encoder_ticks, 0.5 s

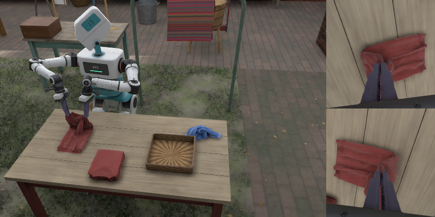R joints 107 30 -98 95 -79 77 143, 506 -70 935, 16 17 -97, -96 -19 -19, 4. L joints 91 28 -76 100 85 -94 -17, 492 67 935, 20 -13 -97, 98 5 19, 4. Torso joints 277. Base. Camera 1780 1004 2106, -76 -23 -60, -27 96 -3
3268,2386,938,3130,1147,2921,3677,4,3080,2368,1189,3182,3012,983,1852,4,277,0,0,2048

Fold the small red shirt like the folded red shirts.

3229,2301,929,2937,1121,2901,3616,6,3077,2323,1160,3018,2961,1031,1783,0,278,0,0,2048
